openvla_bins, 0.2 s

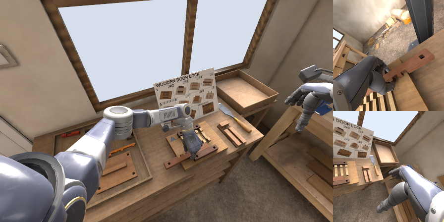R 392 8 442, 0 70 71, 34 -67 66, 96, tips 15 -12 123, 21 106 124, 4 106 125, -13 107 122, -28 104 102. L 114 220 740, 1 70 72, -47 -63 62, 22, tips 14 -21 124, 15 -72 125, 6 -45 62, -10 -43 56, -22 -42 51. Base. Head 20 45. Camera 729, 0 -70 -71

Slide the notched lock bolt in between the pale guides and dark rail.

128 128 128 128 128 128 255 128 128 128 128 128 128 128 128 128 128 128 128 128 128 128 128 128 128 128 128 128 63 128 128 128 128 128 128 128 129 132 128 129 131 128 130 130 128 128 128 128 128
